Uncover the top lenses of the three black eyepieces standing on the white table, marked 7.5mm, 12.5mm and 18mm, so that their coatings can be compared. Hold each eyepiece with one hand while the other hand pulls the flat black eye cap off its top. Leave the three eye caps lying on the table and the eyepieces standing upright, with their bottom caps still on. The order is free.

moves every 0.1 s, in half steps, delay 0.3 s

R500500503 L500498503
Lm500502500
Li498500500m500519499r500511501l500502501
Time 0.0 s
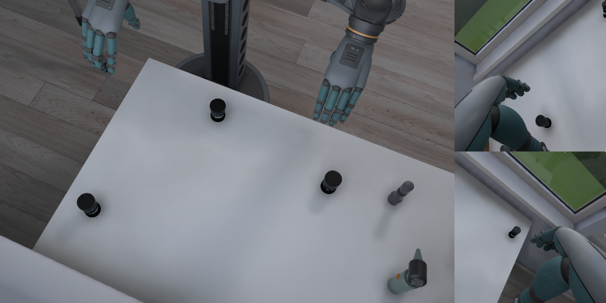C565 R450692396500600500459500409096t515488623i521606624m504606625r487607622l472604602e407664455 L555704375500600500541500591096t515512623i521394624m504394625r487393622l472396602e592704433

Li496500500m500544485r500542494l502524507
Li495500500m502554462r502563467l506554496
Lm502539457r503549448l507560468
Li498500500m502516471l505536455
Ll501509466
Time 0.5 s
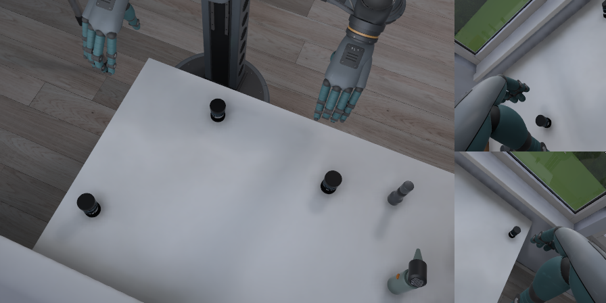C565 R450692396500600500459500409096t515488623i521606624m504606625r487607622l472604602e407664455 L555704375500600500541500591085t515512623i518395624m504430616r487425619l473413608e592704433

Lm500501494l500499485
Lm500500495r500499495
Rm500498500 Ll500500497
Ri498500500m500481499r500489501l500498501
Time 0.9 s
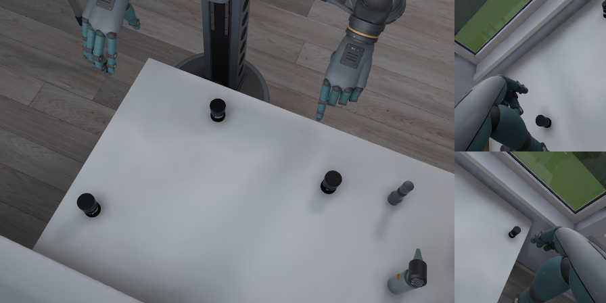C565 R450692396500600500459500409096t515488623i521606624m504606625r487607622l472604602e407664455 L555704375500600500541500591072t515512623i515395624m506457579r490461571l479462563e592704433

Ri496500500m500456485r500458494l502476507
Ri495500500m502446462r502437467l506446496
Rm502461457r503451448l507440468
Ri498500500m502484471l505464455
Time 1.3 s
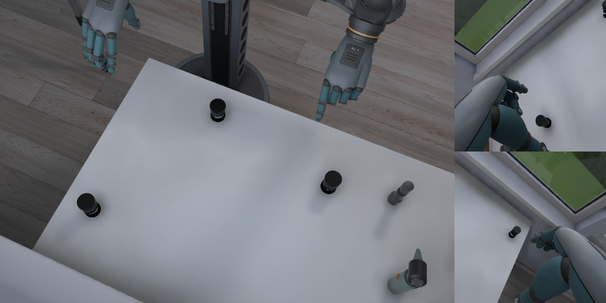C565 R450692396500600500459500409096t515488623i520606624m504592625r487598623l472602604e407664455 L555704375500600500541500591072t515512623i515394624m506457574r490460566l478461560e592704433

Rl501491466
Rm500499494l500501485
Ri500499500m500500495r500501495l500501494
R501502502499500498500t500506501i500494501 L499504498500498503500t500494502i500505502
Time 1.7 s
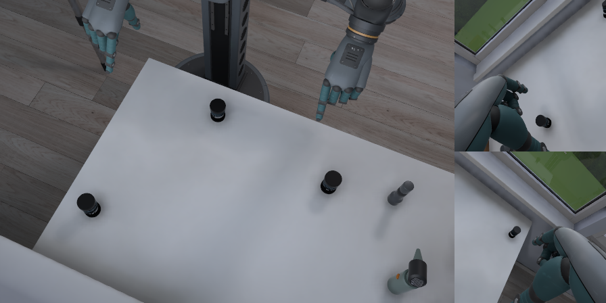C565 R450692396500600500459500409071t515488623i516605624m506544580r490539572l479537569e407664455 L555704375500600500541500591072t515512623i515394624m506457574r490460566l478461559e592704433

R506508501498502497500t500511501i500489501 L500512490503494508500t500489502i500511502
R510516497496502495500t500512501i500486501 L504522478505490514500t500489501i500511501
R516524495497502492500t500512500i500493500 L507532468507486520500t500489500i500512500
R520532493496504491500t500505500i500494500 L510538463508482524500t500492499i500503499
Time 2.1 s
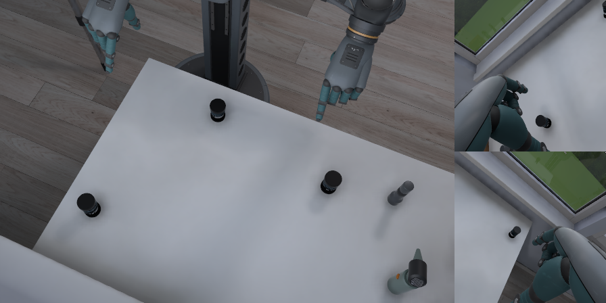C565 R451693395501600500459500409065t515492624i515601625m506544574r490540567l479539560e406664454 L555705374498600500540500592067t515509624i515398625m506457574r490460566l478461559e592705433

R524538492495506489500i500499500 L512542462509480526500t500497500i500504500
R527540490493506487500t500507500i500491500m500500499r500500499l500500499 L513544466506480525500t500499500
R529544489492504486500t500503500i500499500m501500500r500501500l501500500 L516544471504480526500t500494500i500509500m500500499r500500499
R532546489492504486500t500506500i500494500m500500499r500500499 L520542473503480528500t500498500i500501500m501500500r499500500
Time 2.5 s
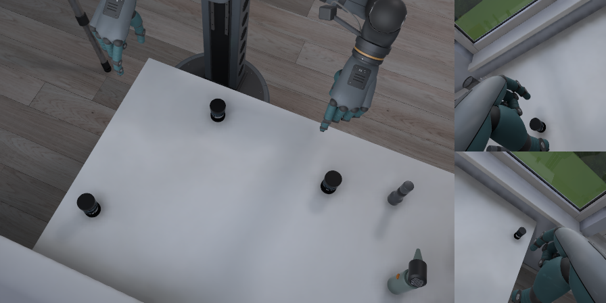C565 R455699393507600497457500410048t515504624i515589625m506544574r490540566l479539560e407668452 L556712367482598506529500596047t515495624i515410625m506457574r490460566l478461559e592708434

R533546491492504486500t500499500i500503500m500500501r500500501l500500501 L521542475503480528500t500494500i500505500m500500499r500500499
R533546491492502486500 L523544481503480528500t500502500i500497500m500500501r500500501
R530546491492502486500 L525544484501478529500
R530544491492502486500 L528544487500478527500e495534521
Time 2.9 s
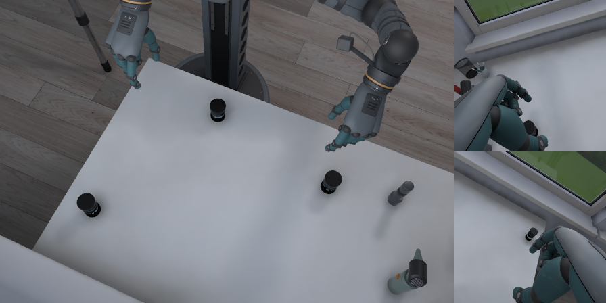C565 R463709390517598491453500412040t515509624i515584625m506544574r490540566l479539559e407673448 L559722359461592506514500599042t515492625i515415625m507457574r490460566l478461559e591714436

R531546492492502486500r500500499 L529544492499480526500
R531546492492502486500 L531546495497480527500
R531546492492500486500 L534546495497480530500
R533546491492498486500 L537546500496480528500
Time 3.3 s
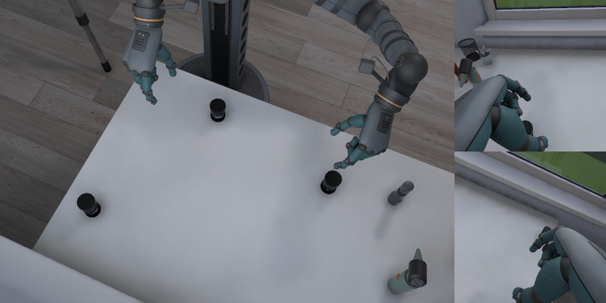C565 R469717388525596486452500412043t515507624i515587625m506544575r490540567l479539560e408678446 L564730355444583500500500600044t515493625i515413625m506457575r490460566l478461559e591721439

R531546492493500487500 L538544505494480526500
R530544493493500487500 L539544509494480526500
R530544493493498487500 L540546511493480527500
R525538494494498492500 L534542510492484523500
